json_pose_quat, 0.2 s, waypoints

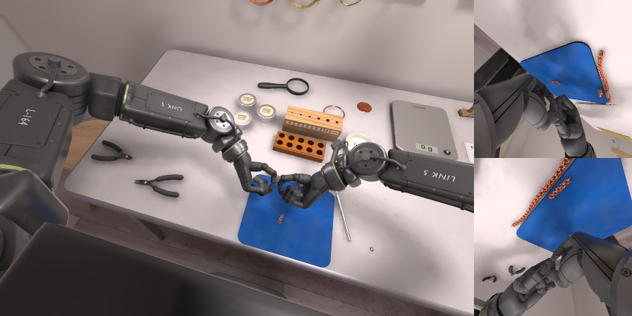R 383 -1 822, -11 99 -8, -40 -12 -91, 0, tips 15 34 91, 16 43 91, 6 37 55, -9 35 49, -18 34 44. L 386 -2 823, 3 -99 -12, 71 -6 70, 0, tips 14 -34 89, 16 -44 91, 6 -36 56, -8 -35 50, -18 -34 45. Camera 121 20 1324, 52 15 -84, 28 -96 0
{"right": {"position": [0.383, -0.001, 0.822], "rotation": [0.653, -0.727, 0.115, 0.177], "gripper": 0.000, "thumb": [0.015, 0.034, 0.091], "index": [0.016, 0.043, 0.091], "middle": [0.006, 0.037, 0.055], "ring": [-0.009, 0.035, 0.049], "little": [-0.018, 0.034, 0.044]}, "left": {"position": [0.386, -0.002, 0.823], "rotation": [0.615, 0.686, 0.298, -0.248], "gripper": 0.000, "thumb": [0.014, -0.034, 0.089], "index": [0.016, -0.044, 0.091], "middle": [0.006, -0.036, 0.056], "ring": [-0.008, -0.035, 0.050], "little": [-0.018, -0.034, 0.045]}}

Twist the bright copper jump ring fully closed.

{"right": {"thumb": [0.015, 0.038, 0.089], "index": [0.017, 0.038, 0.088], "middle": [0.006, 0.037, 0.054], "ring": [-0.009, 0.036, 0.048], "little": [-0.018, 0.035, 0.044]}, "left": {"position": [0.386, -0.003, 0.823], "thumb": [0.014, -0.030, 0.091], "index": [0.015, -0.048, 0.092], "middle": [0.005, -0.037, 0.063], "ring": [-0.008, -0.034, 0.055], "little": [-0.018, -0.033, 0.048]}}
